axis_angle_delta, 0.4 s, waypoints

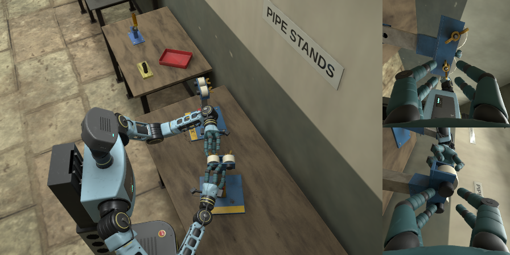R 488 0 1064, 44 89 10, -27 2 96, 39, tips 18 -28 131, 19 28 131, -19 27 131, -19 -27 131. L 483 102 1060, -10 -99 0, 26 -3 96, 35, tips 19 26 131, 19 -25 131, -19 -25 131, -19 25 131. Base. Camera 375 -831 2375, 2 64 -77, 99 -13 -8

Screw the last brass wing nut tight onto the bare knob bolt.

right position: 0.0 0.0 0.0; gripper: 3.9; thumb: 0.0 0.0 0.0; index: 0.0 0.1 0.0; middle: 0.0 -0.1 0.0; ring: 0.0 0.0 -0.1
left position: -2.4 4.1 2.2; rotation: -0.01 -1.00 0.08 0.5; gripper: 4.0; thumb: 0.0 0.2 0.0; index: 0.0 -0.3 0.0; middle: 0.0 -0.3 0.0; ring: 0.0 0.3 0.0
base: 0.0 0.0 0.0
